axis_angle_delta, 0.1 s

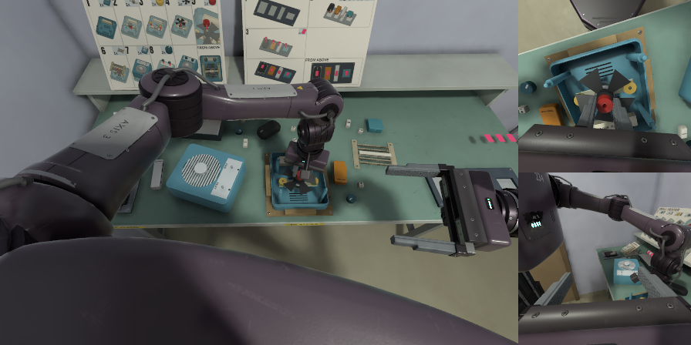R 310 -167 362, -4 98 -21, 100 5 5, 110. L 490 -27 90, 0 0 -100, 10 100 0, 26. Base. Camera 120 14 702, 49 12 -86, 24 -97 0

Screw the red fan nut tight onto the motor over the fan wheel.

right position: 0.0 0.0 0.0; rotation: -0.92 -0.37 0.08 0.1
left position: -0.1 -0.1 0.0; rotation: -0.04 0.00 -1.00 12.5; gripper: 2.0
base: 0.0 0.0 0.0
